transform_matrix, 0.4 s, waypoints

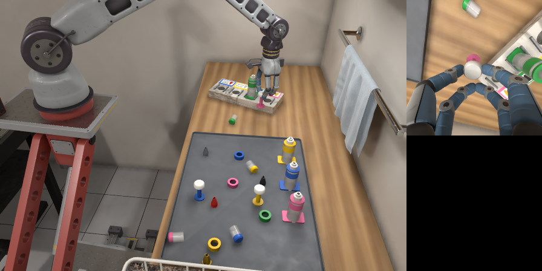R 537 -609 115, 0 0 -100, 91 42 0, 25, tips 19 -22 146, 18 19 146, -18 7 146, -18 -3 146. Base. Camera -582 -596 739, 78 17 -60, 20 -98 -1
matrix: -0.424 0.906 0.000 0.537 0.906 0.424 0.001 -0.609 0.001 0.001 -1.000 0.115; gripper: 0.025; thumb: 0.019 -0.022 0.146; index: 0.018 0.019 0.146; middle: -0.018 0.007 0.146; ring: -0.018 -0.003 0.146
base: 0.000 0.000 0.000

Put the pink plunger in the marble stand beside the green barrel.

matrix: -0.437 0.899 0.002 0.616 0.899 0.437 -0.003 -0.633 -0.003 0.001 -1.000 0.109; gripper: 0.010; thumb: 0.019 -0.012 0.142; index: 0.018 0.003 0.140; middle: -0.018 -0.008 0.139; ring: -0.018 0.013 0.137
